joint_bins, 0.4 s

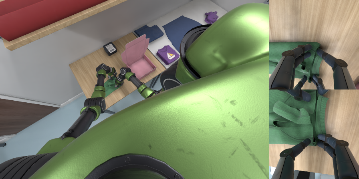R joints -7 -3 89 45 -83 79, 450 -91 820, 13 9 -99, 17 -98 -7, 17, tips 0 -18 145, 12 18 146, -12 15 147. L joints -27 29 48 34 -59 111, 565 -82 819, -1 7 -100, 12 -99 -7, 14, tips 0 16 145, 12 -15 147, -12 -15 147. Torso joints 732. Base. Camera 76 -30 1709, 26 -18 -95, -56 -83 0

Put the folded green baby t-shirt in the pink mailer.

124 128 129 128 130 131 5 128 132 128 128 124 128 128 124 128 130 126 131 128 126 127 0 128 123 128 128 133 128 128 132 128 128 128 128 128
